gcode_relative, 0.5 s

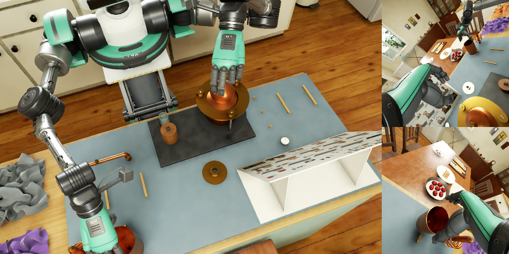R 739 -173 175, 0 0 -100, 100 2 0, 96, tips 15 -12 123, 21 106 124, 4 106 125, -12 107 122, -28 104 102. L 480 200 343, 12 -6 -99, -87 47 -14, 37, tips 16 -20 124, 24 -73 126, 6 -73 125, -9 -40 66, -21 -39 59. Base. Camera 930 13 929, -51 11 -85, 31 95 -7

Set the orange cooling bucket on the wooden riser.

T1 G91 G1 X-1.6 Y-1.6 Z-15.8 A0.0 B0.0 C0.0 S95.8
T2 G91 G1 X0.0 Y0.0 Z0.0 A0.0 B0.0 C0.0 S37.2
